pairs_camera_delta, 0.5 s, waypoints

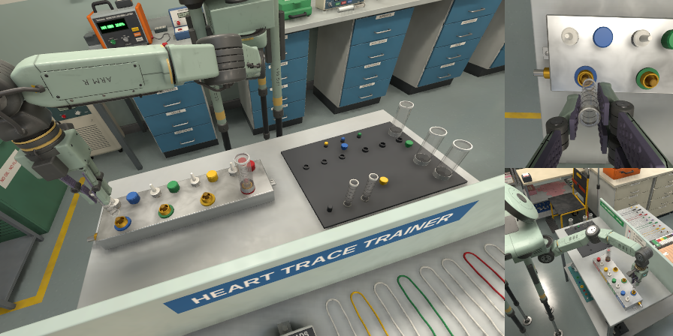R -337 57 494, 11 69 71, 95 -28 12, 17. Base. Camera 521, -11 -69 -71

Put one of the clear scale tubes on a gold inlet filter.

position x=-4 y=+9 z=+8 rotation rx=-0.3 ry=-0.1 rz=+0.2 grip=-5 | base forward=+0 left=+0 turn_left=+0.0
